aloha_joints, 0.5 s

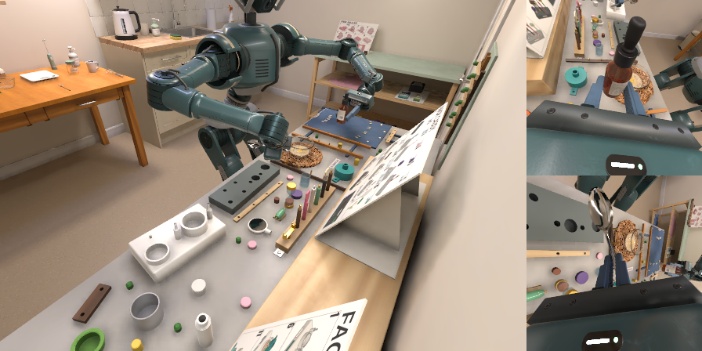R joints 93 75 -102 95 -42 89 -8, 363 -304 172, -34 67 -66, -25 62 75, 7. L joints 87 48 -101 95 -29 55 93, 439 69 177, -22 -85 -48, -97 25 -2, 35. Torso joints 364. Base. Camera 742 -951 605, -44 68 -59, 82 57 4
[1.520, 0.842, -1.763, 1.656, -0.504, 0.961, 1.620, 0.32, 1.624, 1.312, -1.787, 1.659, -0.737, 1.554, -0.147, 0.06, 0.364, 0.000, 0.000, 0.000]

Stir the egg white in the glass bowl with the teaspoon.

[1.519, 0.842, -1.762, 1.656, -0.503, 0.961, 1.619, 0.00, 1.428, 1.261, -1.663, 1.808, -0.563, 1.391, -0.994, 0.00, 0.364, 0.000, 0.000, 0.000]
